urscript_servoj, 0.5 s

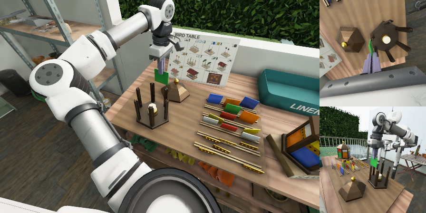R joints -61 108 76 93 71 103 72, 737 98 253, 0 0 -100, -95 32 0, 2. Torso joints 638. Base. Camera 247 15 577, 65 12 -75, 18 -98 0
servoj([-1.0565, 1.8811, 1.3225, 1.6184, 1.2376, 1.7904, 1.2602])
rq_move(250)
set_torso([0.638])
set_base([0.000, 0.000, 0.0000])

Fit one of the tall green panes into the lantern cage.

servoj([-1.0764, 1.8701, 1.3278, 1.6269, 1.2491, 1.7856, 1.2776])
rq_move(254)
set_base([0.000, 0.000, -0.0002])
